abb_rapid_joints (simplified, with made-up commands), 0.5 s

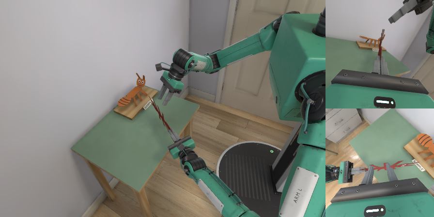R joints 51 13 -50 108 -141 95 25, 598 37 908, 42 34 -84, 63 -78 0, 37. L joints 20 50 -57 107 28 13 -155, 547 119 782, 60 -80 0, -79 -59 16, 0. Torso joints 565. Camera 414 712 1543, 19 -69 -70, -98 -20 -7
T_ROB_R: MoveAbsJ [50.8,12.6,-49.8,107.5,-141.0,95.0,24.9], v10, fine, tool0;
T_ROB_R: g_MoveTo 37.3;
T_ROB_L: MoveAbsJ [20.4,50.2,-56.8,107.3,27.9,13.2,-154.8], v10, fine, tool0;
T_ROB_L: g_MoveTo 0.5;
Set_torso [564.8];

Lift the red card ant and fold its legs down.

T_ROB_L: MoveAbsJ [13.0,45.7,-45.8,107.3,-1.5,10.1,-157.7], v100, fine, tool0;
T_ROB_L: g_MoveTo 0.0;
